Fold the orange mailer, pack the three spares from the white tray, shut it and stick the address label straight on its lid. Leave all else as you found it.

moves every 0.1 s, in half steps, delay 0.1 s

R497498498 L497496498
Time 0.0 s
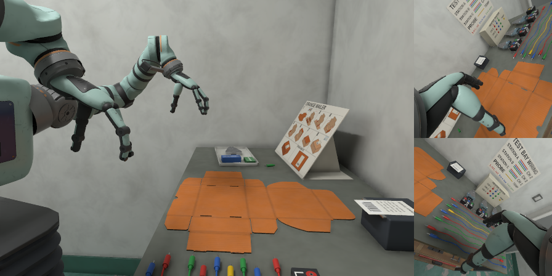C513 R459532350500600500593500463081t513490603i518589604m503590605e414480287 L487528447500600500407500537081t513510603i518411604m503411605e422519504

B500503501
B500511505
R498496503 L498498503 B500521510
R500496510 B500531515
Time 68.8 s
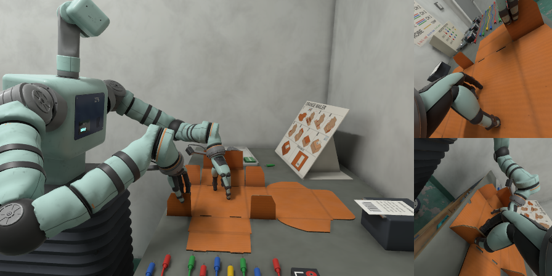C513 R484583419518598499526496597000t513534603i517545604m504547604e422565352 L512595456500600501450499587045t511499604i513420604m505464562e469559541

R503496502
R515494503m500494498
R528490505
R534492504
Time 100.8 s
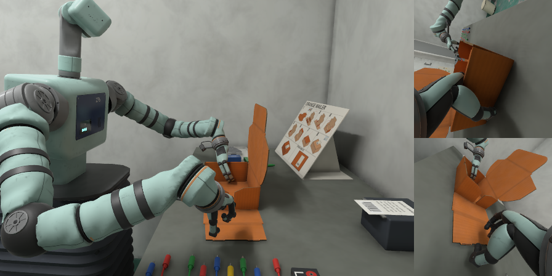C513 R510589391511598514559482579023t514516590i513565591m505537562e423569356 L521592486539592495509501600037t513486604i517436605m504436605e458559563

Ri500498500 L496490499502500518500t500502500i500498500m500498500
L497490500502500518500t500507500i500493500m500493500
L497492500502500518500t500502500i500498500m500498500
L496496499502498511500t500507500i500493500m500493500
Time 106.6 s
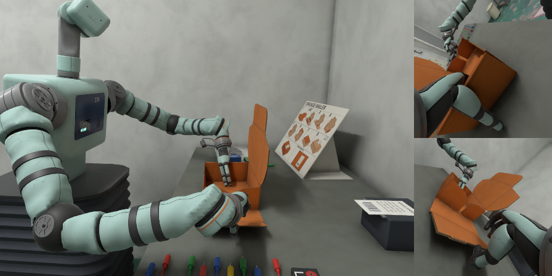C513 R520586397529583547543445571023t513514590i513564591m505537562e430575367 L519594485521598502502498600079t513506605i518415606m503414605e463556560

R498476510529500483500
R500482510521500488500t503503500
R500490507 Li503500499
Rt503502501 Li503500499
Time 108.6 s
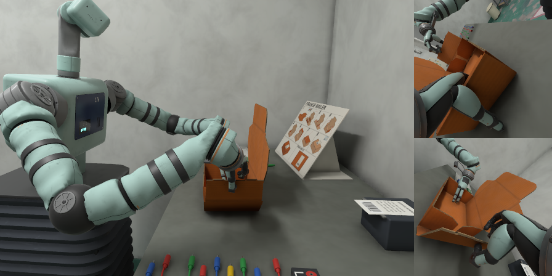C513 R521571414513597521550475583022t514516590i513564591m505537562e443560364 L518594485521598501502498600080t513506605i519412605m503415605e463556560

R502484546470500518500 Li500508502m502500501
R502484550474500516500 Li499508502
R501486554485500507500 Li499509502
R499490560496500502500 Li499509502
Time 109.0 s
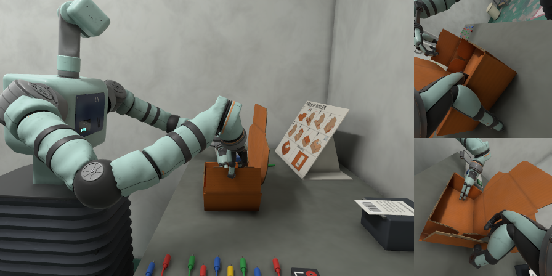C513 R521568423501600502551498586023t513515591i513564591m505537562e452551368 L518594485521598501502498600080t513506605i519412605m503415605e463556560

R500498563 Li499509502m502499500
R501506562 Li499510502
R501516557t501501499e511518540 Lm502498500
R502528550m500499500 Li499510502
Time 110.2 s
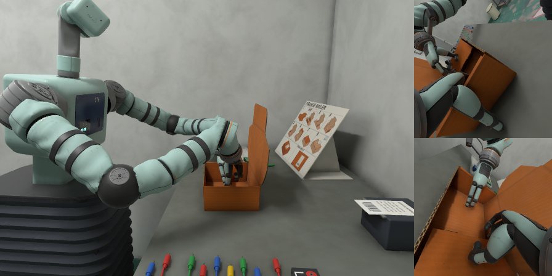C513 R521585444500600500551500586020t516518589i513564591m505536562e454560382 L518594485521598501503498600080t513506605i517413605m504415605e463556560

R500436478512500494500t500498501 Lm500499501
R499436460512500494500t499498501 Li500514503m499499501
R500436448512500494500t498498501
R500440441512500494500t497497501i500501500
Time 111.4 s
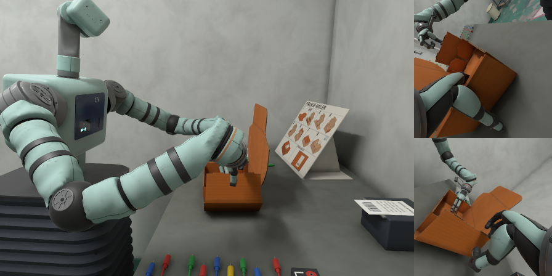C513 R520565408517590541535456583030t513510591i513569591m505536562e440562363 L518594484521598501503498600080t512506604i517414605m503414606e463556560

R498512474512486494500t500497502i500502502
hold
R500498503
R500498503499500502500
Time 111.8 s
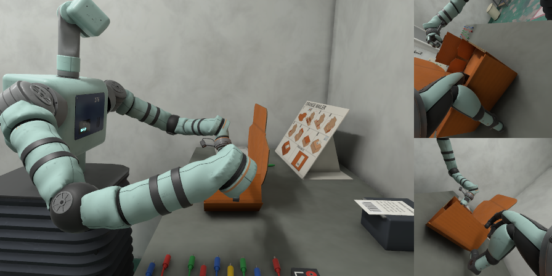C513 R519568402516584552523446581035t513507593i512572594m505536562e441563364 L518594484521598501503498600079t512506604i518415605m503415606e463556560

Lt500501500
hold
Li501514502
hold
R499500504 Lt500499501i500508502m501500500
Lt500494502i500506502m501501500
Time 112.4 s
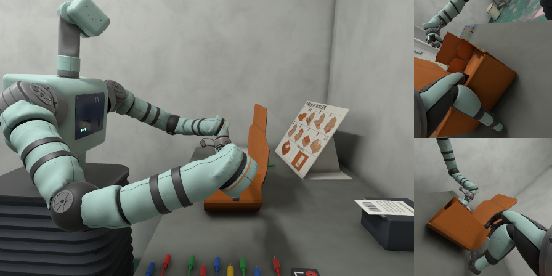C513 R519568402515584552523446581035t513506593i513572594m505536562e441562364 L518594484521598501503498600080t512507604i518415605m503415606e463556560

Lt500491502m500502500
hold
Lt500494501m500504500
hold
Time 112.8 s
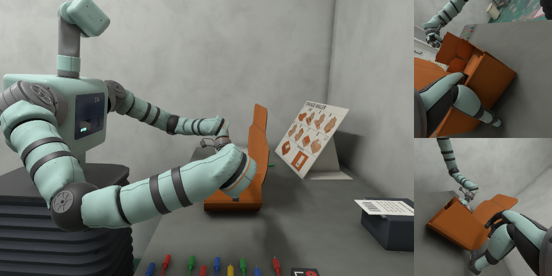C513 R519568403515584551523446581035t513506593i513572594m505536562e441563364 L518594485521598501503498600074t513500606i517414605m503414605e462556560

Rt500500501i500501502m500500501
Rt501497506i501506507m500501512 Li500507501
Rt501491509i503512510m499512529 Lt500499500
Rt501486508i504512508m498537539
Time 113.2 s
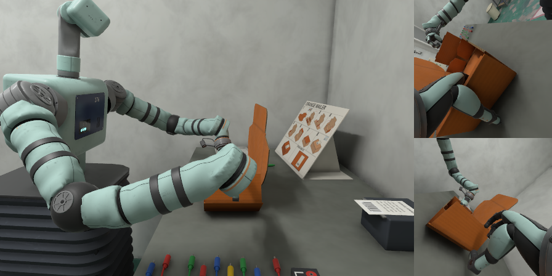C513 R519568403515584551523446581043t513503599i513579601m505537575e441563364 L518594485521598501503498600069t513497606i517413605m503417605e463556560

Rt502487505i504508504m499546530 Lt500498500i500509502m500502500
Rt500492502i503503501m500541514 Lt500499500i500508502m500501500
Rt499497501i502503500m500522502
Rt498499500m500511500 Lt500501500
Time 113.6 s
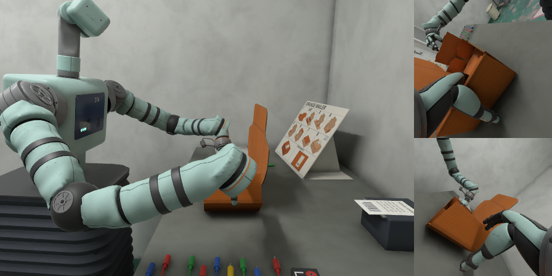C513 R519568403515584551523446581081t514490604i517587605m504583606e441563364 L518594485521598501503498600067t513495606i517413605m503418605e462556560

hold
R513506499507494500500 Lt500503500i500507502
R532518500519486497500 Lt500504500i500505502m500499501
R533538506526486494500 Lt500505499
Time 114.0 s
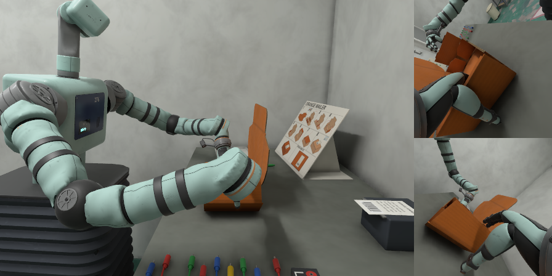C513 R522570403513580558518440578081t513490603i518589604m504589605e445561367 L518594485521598501503498600071t513499606i517413605m503418605e462556560

R520558509526492494500 Lt500503499i501506501m501500500
R509554526521498495500 Lt500504499i501503501m500498500
R502536550512500496500t500502501i500497501m500497500
R499518560t500501500i500499500m500499500 Lt500505499i500502501m500497500
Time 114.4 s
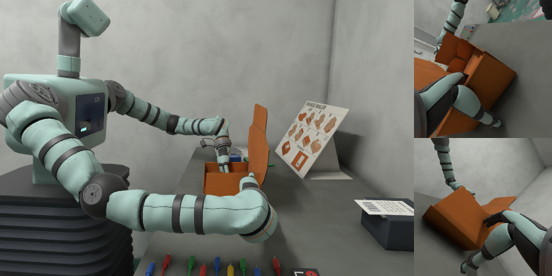C513 R525581409514569571513428568081t513490603i518589604m503589605e449563376 L518595485521598501503498600075t512503605i517413605m503417605e462556560

R499504558i500498501 Lm500496500
R499494553t500502501m500498500 Li501504501
R500484549t500501501i500498501m500499500 Lm500496501
R500476546t500502501 Li501505501
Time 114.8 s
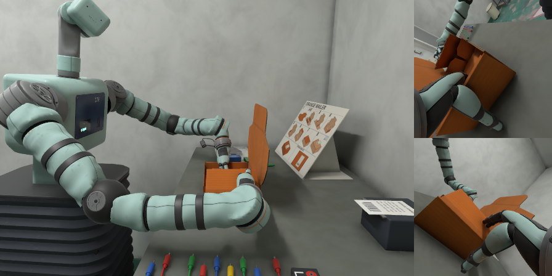C513 R525580421514569571513428568081t513492604i518587605m503587605e448568380 L518595485521598502503498600080t512506605i517412605m503416605e462556560

R498472545t500509502i500493502m500498500 Li501506501m500496501
R499478543499500502500t500521503i499486502m500493500
R500488542494500501500t501535501i499477502m500488500 Li501507502m500495501
R499498533487500498500t501524501i499485501m500492501
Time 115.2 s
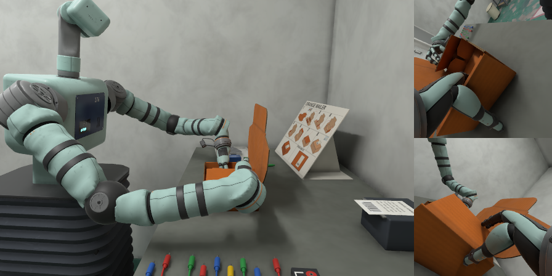C513 R525576430513570570513429569065t513503606i517577607m503583605e447569382 L518594485521598502503498600079t512506604i518412604m503417605e462556560

R495506518475500494500t500510500i500497500m500498500 Li501508502m500494500
R490510515467498491500t502503500i500506499m500504500 Lm500493500
R489512516465498490500t503496500i501510499m500506500
R490516515465500490500t504492500i501511499m500506500 Lm500501500
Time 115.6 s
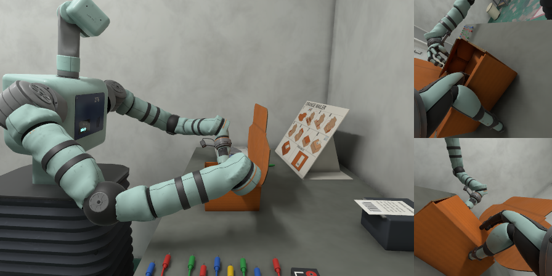C513 R524577433517583554510444582055t509508606i517570607m503580606e447569381 L518594485521598501503498600081t512506604i517414605m503411606e462556560

R491518509467502491500 Li501507502m500503500
R492516504469502493500t502500499i500501499m500499499 Lm500505500
R493514503469502493500t501503500i500497500m500497500 Li501509503
R494516501469502493500t500504500i500496500 Lm500504500
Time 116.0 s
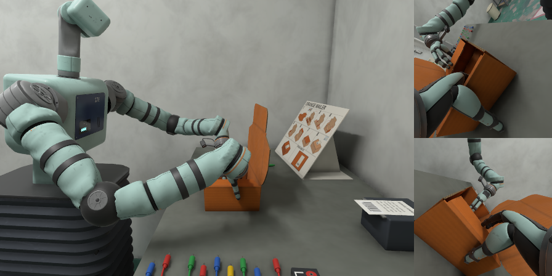C513 R522582434524593528508469595064t513504606i517578606m503582605e447568379 L518594485521598501502498600081t512506604i517413605m503413605e462556560

R496516502469502493500t500501500i500498500 Lm500503500
R497516500471502497500t500499500 Li501509502m500504500
R497518498474500499500
R498520496474500502500t500500499 Lm501502500
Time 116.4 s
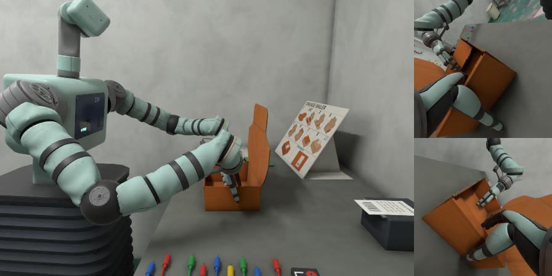C513 R522586433527596507509490599063t513504606i517577606m503581606e448566378 L518594485521598501502498600079t512506604i517414605m503416605e463556560

R498520496476500503500i501499500 Li502510502m500499500
R498520496476500503500 Lm500498500
R498518496476500503500t500501500i501497500m500498500
R498514496484498501500t500502500 Li502511502
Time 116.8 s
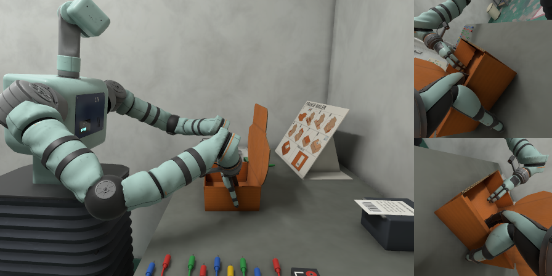C513 R521591432525596489509509599062t513505605i517577606m503581606e450564379 L518594485521598501502498600080t512506604i517413605m503415605e463556560

R498506496497498500500i500497500m500497500
R499500494504498501500i500497500
R499500494507498500500t500501500i500496500 Li502512503
R501500496508498499500t500502500m500498500
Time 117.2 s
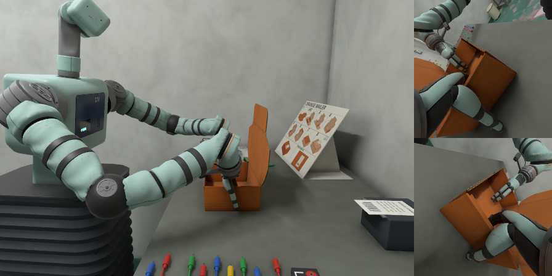C513 R521592431525596491507508599058t513507605i517576606m503578606e449564378 L518594485521598501502498600080t512506604i518413605m503415605e463556560

R501498496508498499500 Li502512503
R499498494507498500500i500496500 Li502513503
R499498494508498499500t500502499i500495500m500498499
R499498494511496498500
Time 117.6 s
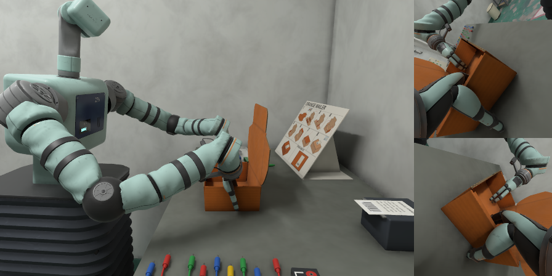C513 R521592430526596497506501600055t513509605i517575606m503576605e448566377 L519594485521598501502498600080t512506604i518414605m503415605e463556560

R499496494514496500500t500502500i500494500m500498500
R501496496514496500500t500504500i500492500m500496500 Li502513502
R501498496516496499500 Li502514502
R499498494516496499500m500497500
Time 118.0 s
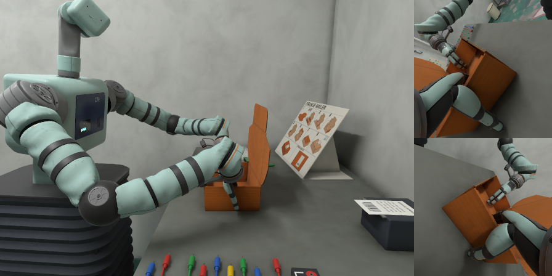C513 R521591430526596507503492600049t513511605i517572606m504573605e447567377 L518594485521598501502498600079t512506604i518414605m503415605e463556560

R499498494514496500500t500504499i500493499m500497500
R500498497512498501500t500505499i500491499m500496500
R500498500506498499500t500506499i500491499m500496500
R500498500t500507499i500490499m500495499
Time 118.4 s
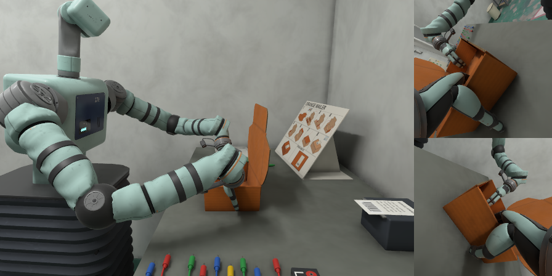C513 R521591430526595517501482598040t513516604i517568605m504569605e445568377 L519594485521598501502498600079t512506604i518414605m503415605e463556560

Rt500508499i500490499m500495499 Li501514503
Rt500508499i500489499m500495500
Rt500508499i500489499m500495500 Li501515503
Rt501508498i500489498m500495499
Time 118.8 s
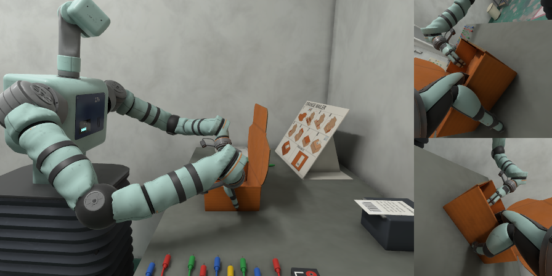C513 R521591430527595518500482598024t513526603i517562605m504563605e445569377 L518594485521598501502498600079t512506604i518414605m503415605e463556560

Rt501508498i500488498m500494499
Rt501510497i500487497m500494499
Rt501511497i500486497
R500500497504498501500t501512496i499485496m500494499 Li502516503
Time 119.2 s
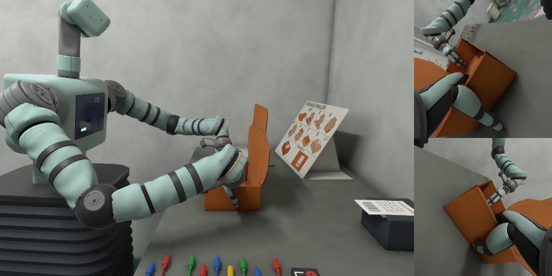C513 R521591430527595518500482598021t513526603i518560605m504560604e445569377 L518594485521598501502498600079t512506604i518414605m503415605e463556560

R500498497514496500500t501513495
R499498494520496499500t501514495i499484496
R499498494523494499500t501515495
R500496497517496500500t502516495i500483495m500493498
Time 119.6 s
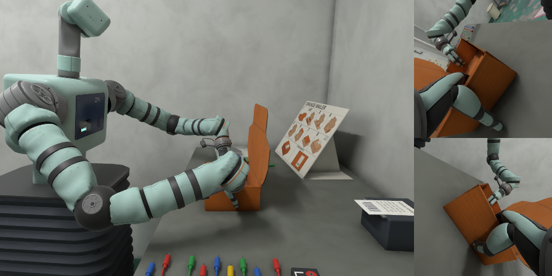C513 R521591429526592529497471596020t513527603i517560605m503560605e444570377 L519594485521598501502498600079t512506604i518415605m503415605e463556560

R500496500507498500500
R499496502496500499500t502517494i500481494m500492497
R499496502486504500500t502518493
R500498503480506501500t502519492i499481493
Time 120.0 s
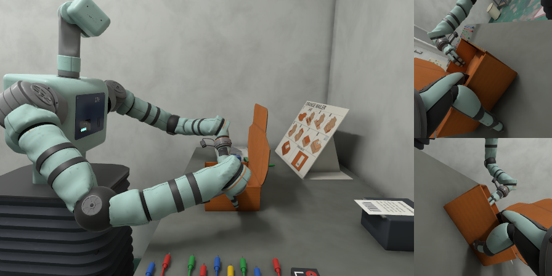C513 R521591429527592529497471596019t513528603i518559606m503559605e444570377 L519594485521598501502498600079t512507604i518415605m503415605e462556560

R498498503479506502500t502520492i499480493m500492497 Lt501500500
R499500502484504501500t502521491 Li501516502
Rt503522490i499480493
Rt503524489m501492498
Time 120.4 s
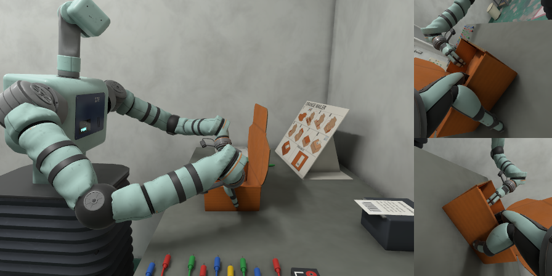C513 R521591430527595518500481598018t513527603i518558605m503558604e445568377 L518594485521598501502498600079t513506604i518415605m503415605e463556559

Ri499479493
Rt503525488i499478492 Li502516502
hold
Rt503527487i499477491m500491497
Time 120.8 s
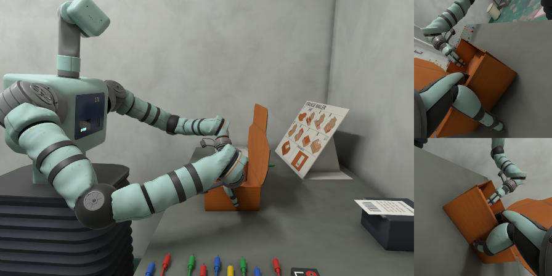C513 R521591430527595518500481598018t513528603i517557605m504558604e445568377 L518594484521598501502499600079t513507604i518415605m503415605e463556559

Li502516503
Rt504528486i500477491m500491497
Rt504529485i499477491 Lt499500500
Rt505532482i498474489m500488496
